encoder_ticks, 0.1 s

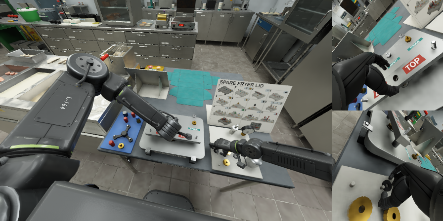R joints 76 64 -121 107 83 -15 -21, 413 -225 810, 0 0 -100, 50 87 0, 23, tips 13 15 90, 14 64 92, 5 37 63, -8 34 55, -18 32 50. L joints 99 19 -125 123 43 -73 120, 428 30 926, -2 2 -100, -100 0 2, 54, tips 12 -6 104, 19 -73 105, 5 -72 105, -8 -34 51, -18 -33 47. Torso joints 771. Base. Camera 130 13 1438, 64 12 -76, 18 -98 0
2912,2775,670,3267,2987,1880,1814,23,13,15,90,14,64,92,5,37,63,-8,34,55,-18,32,50,3176,2260,626,3449,2539,1214,3409,54,12,-6,104,19,-73,105,5,-72,105,-8,-34,51,-18,-33,47,771,0,0,2048

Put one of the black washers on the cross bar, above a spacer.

2913,2775,670,3267,2986,1880,1815,22,14,15,90,14,63,92,5,37,63,-8,34,55,-18,33,50,3177,2260,627,3449,2541,1213,3408,51,12,-7,104,20,-72,105,5,-71,105,-8,-34,54,-18,-33,50,771,0,0,2048
